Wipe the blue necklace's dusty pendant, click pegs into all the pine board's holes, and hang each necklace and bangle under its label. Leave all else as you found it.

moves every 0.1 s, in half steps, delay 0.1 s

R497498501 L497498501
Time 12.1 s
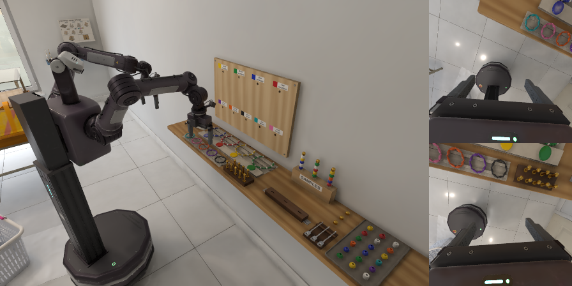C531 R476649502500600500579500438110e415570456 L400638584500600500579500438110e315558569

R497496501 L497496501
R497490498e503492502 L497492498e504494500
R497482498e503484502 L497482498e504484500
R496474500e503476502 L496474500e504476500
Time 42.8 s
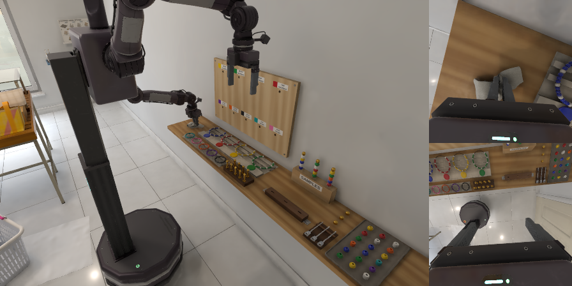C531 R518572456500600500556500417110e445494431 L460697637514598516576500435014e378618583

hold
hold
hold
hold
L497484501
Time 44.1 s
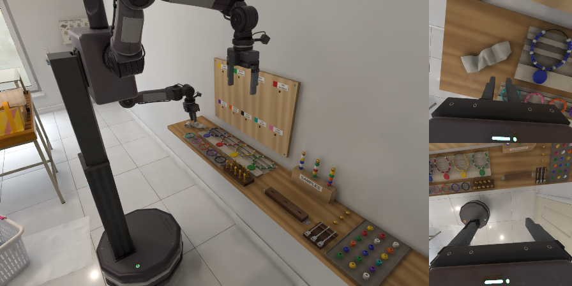C531 R518572456500600500556500417110e445494431 L457680616508599509568501427021e369622575

L481490394490516508500
L484492412493514507500
L487500438494512506500
L492504464495506504500
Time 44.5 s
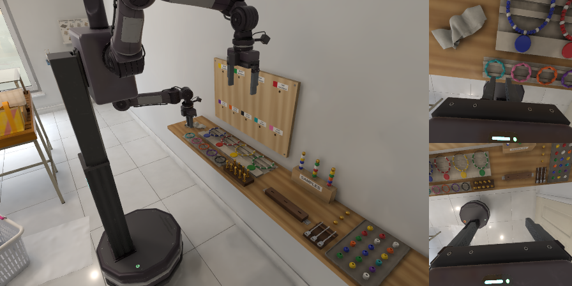C531 R518572456500600500556500417110e445494431 L454678593502600502559501419021e365624569

hold
L498500499
hold
hold
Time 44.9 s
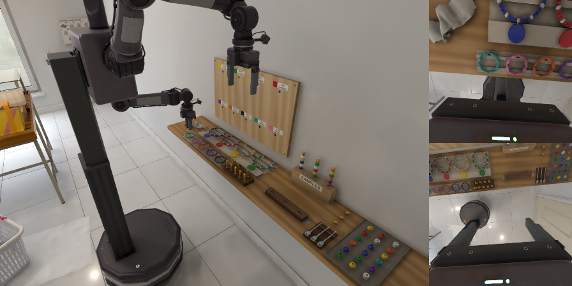C531 R518572456500600500556500417110e445494431 L453679589500600500557500417021e364624568

B500498500
B501494500
L498498499 B501487500
B502480500
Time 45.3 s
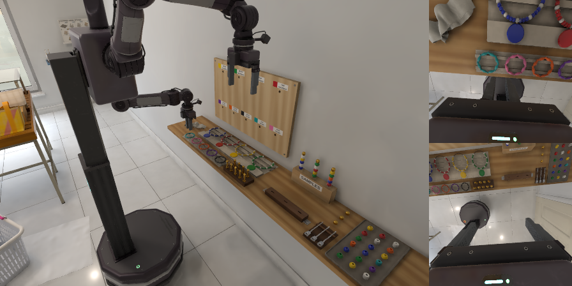C531 R518571455500600500556500417110e446494430 L454679588500600500557500418021e365624567

B503473500
B503468500
B503463501
B504458501
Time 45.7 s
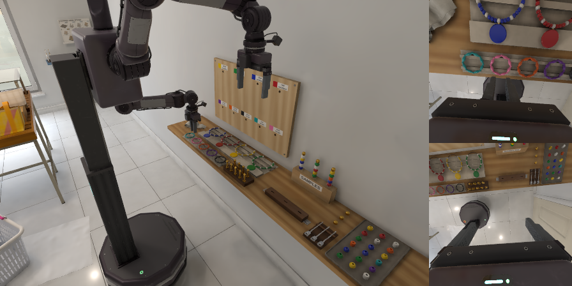C531 R527572445500600500556500417110e453494422 L462679578500600500557500418021e372624558

B505453501
B505450500
B505447500
B505445501
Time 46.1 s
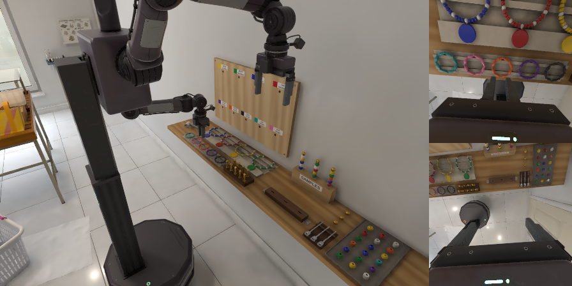C531 R541572429500600500556500417110e467494406 L475679562500600500557500418021e385624543

B505444501
B505444501
B505444500
B505446500
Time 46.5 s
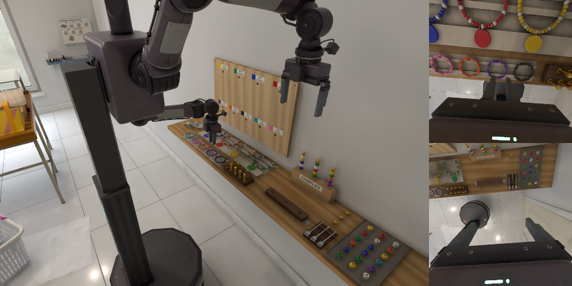C531 R557572409500600500556500417110e483494387 L491679542500600500557500418021e401624523

B505448501
B505451501
B505454501
B504459500
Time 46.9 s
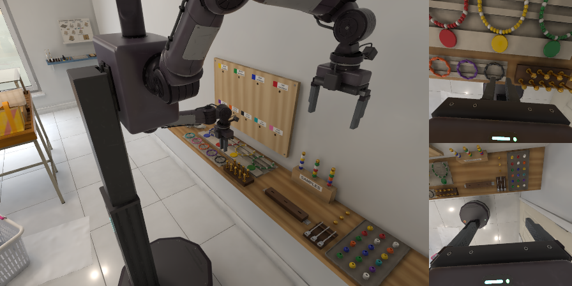C531 R572572392500600500557500418110e498494369 L506679525500600500557500418021e416624505

B503464500
B503469500
B503475501
B502482501
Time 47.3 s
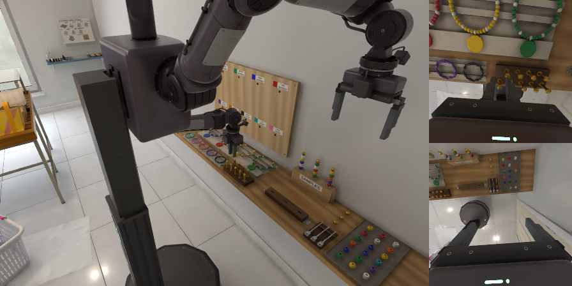C531 R582572380500600500557500418110e508494356 L516679513500600500557500418021e426624492

B501488500
hold
hold
hold
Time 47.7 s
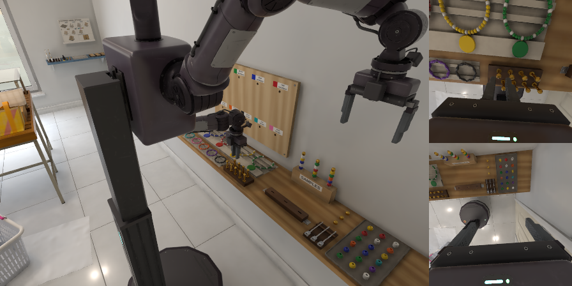C531 R585572377500600500557500418110e512493352 L519679509500600500557500418021e430624488

hold
hold
hold
L500518500
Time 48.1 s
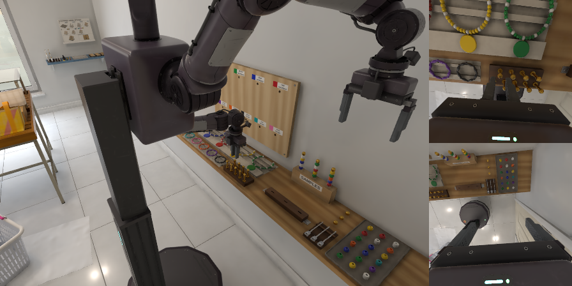C531 R584572377500600500557500418110e512494352 L518679510500600500557500418021e430624488

L498538503500502500500
R493496503 L497546505
L498546503
L497544501
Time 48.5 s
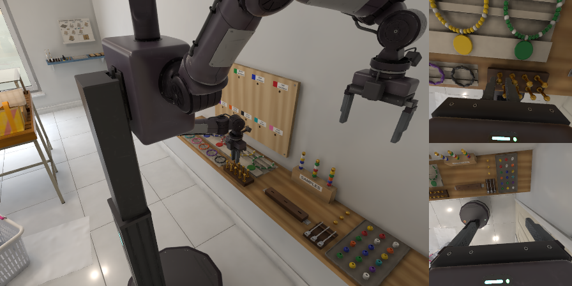C531 R584572377500600500557500418110e512494352 L519687510500600500556500417021e431624488

L497536501
L497520501
hold
L496500500
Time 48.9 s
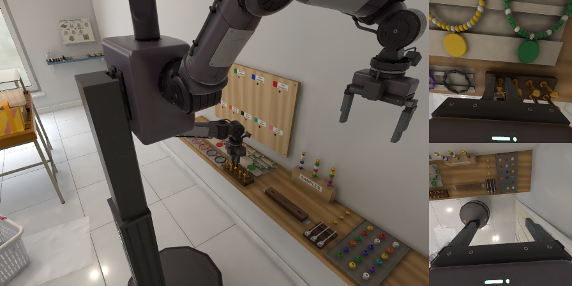C531 R585572377500600500557500418110e512494352 L519694510500600500556500417021e432624488

L496500500500500500479
hold
hold
hold
hold
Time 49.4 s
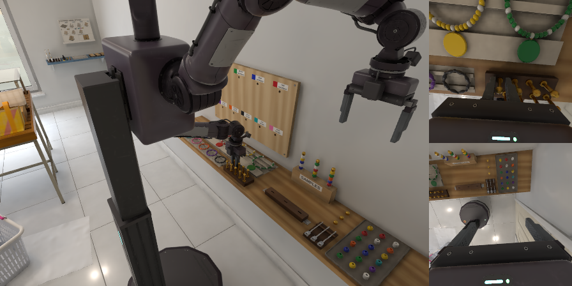C531 R584572377500600500557500418110e512494352 L519694510500600500556500417021e432624488

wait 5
L497498501
hold
hold
L499472502
L499442506502500497500
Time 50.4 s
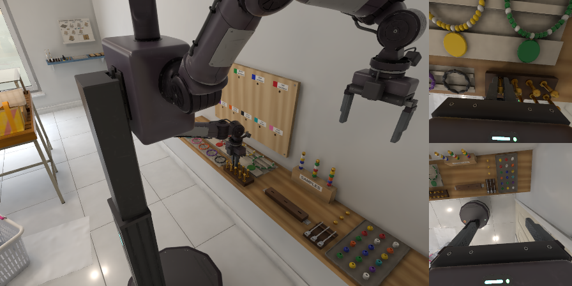C531 R584572377500600500557500418110e512494352 L519694510500600500556500417011e432624488

L496424521508504484500
L494420543512506472500
L484438575516506467500
L476460603519508465500
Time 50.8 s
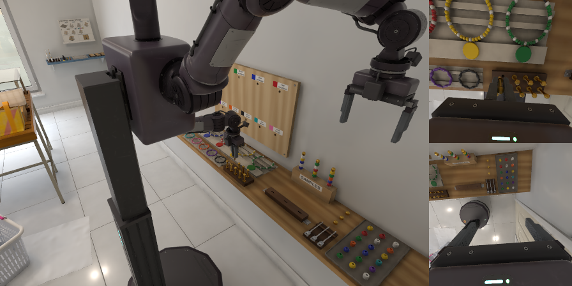C531 R585572377500600500557500418110e512494352 L518679515511599505554498416011e424625488

L471476616521508466500
L470482618522506469500
L470482618526506469500
L468482617528506470500
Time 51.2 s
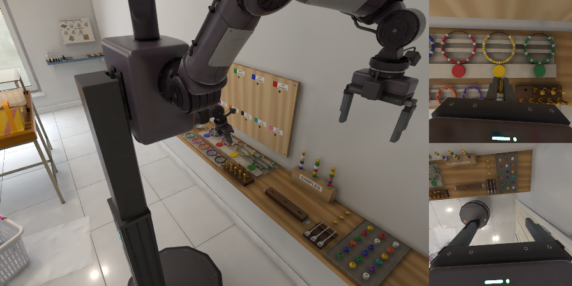C531 R584572377500600500557500418110e512494352 L513672540536591519549498413011e415625482

L465480617529506468500
L463478616528504466500
L464476614529502464500
L466474613529502461500
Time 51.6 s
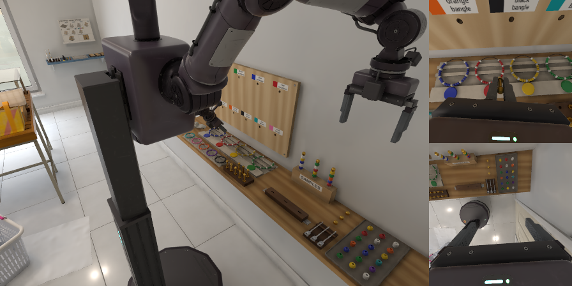C531 R584572377500600500557500418110e512494352 L506668565558574534546506411011e413625481

L465474610526500457500
L464472604527498453500
L464470596523496451500
L467470588519494451500
